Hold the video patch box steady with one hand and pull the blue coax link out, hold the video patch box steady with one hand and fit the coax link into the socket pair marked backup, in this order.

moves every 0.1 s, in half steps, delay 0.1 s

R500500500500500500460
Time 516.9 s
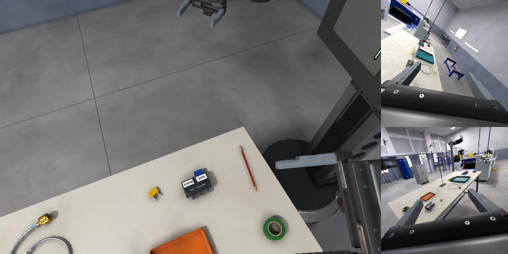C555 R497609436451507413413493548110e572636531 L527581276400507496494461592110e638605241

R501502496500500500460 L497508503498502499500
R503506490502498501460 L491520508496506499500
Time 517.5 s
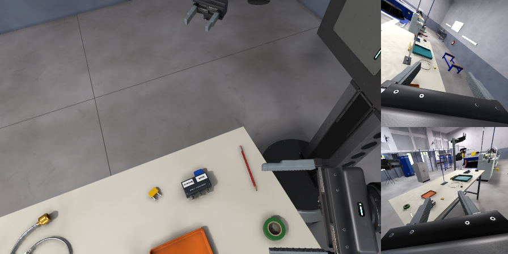C555 R499612430454509412411491545057e570638529 L522593281401511507503467594110e635616244

R511526455508492502500 L464596537482528491500
R511528455508492502500 L466594538482528491500
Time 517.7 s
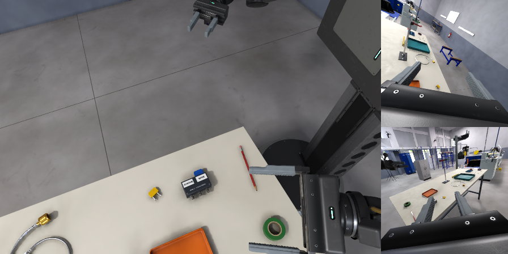C555 R499615425457512411410489542050e567639526 L518603285403516516512473596110e633624248

R511528455508492502500 L468592537482530489500
R508526457508492500500 L469590535484530489500
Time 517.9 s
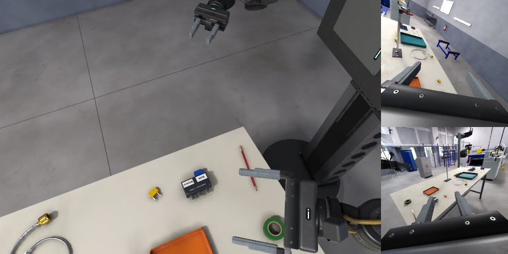C555 R501618420459514410409487539050e565640523 L514613289406521525521479595110e630629250

R508526457508492500500 L472586533484528489500
R510524457508492502500 L473584534482528489500
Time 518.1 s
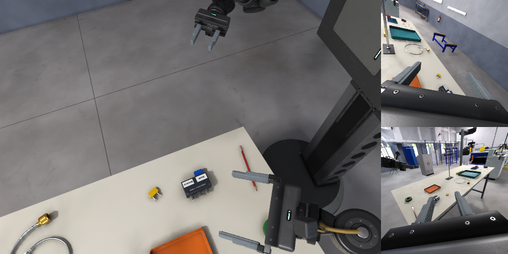C555 R502621416462516409408486536050e563641520 L510623293410526535531484594110e627632252

R510526459510492503500 L474578532482530489500
R510526457510492503500 L476576533482530489500
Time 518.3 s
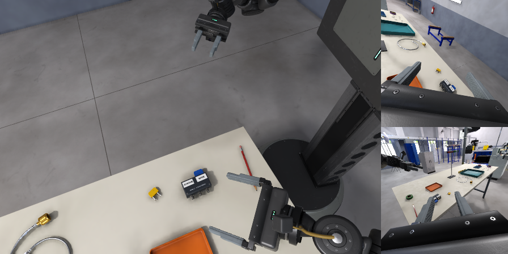C555 R503624411464519409407484533050e561642517 L508632296415532542540488591110e623634253

R508524459508492502500 L479572529482530489500
R509524461508492502500 L479570529482530489500
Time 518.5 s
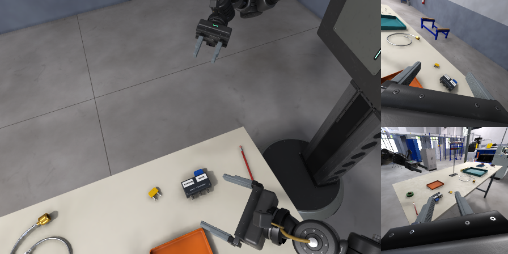C555 R504627406467521408406482530050e558643514 L505640300422539549550492586110e618634255

R509522461508492502500 L481564528482528489500
R509524461508492502500 L483562528482528489500
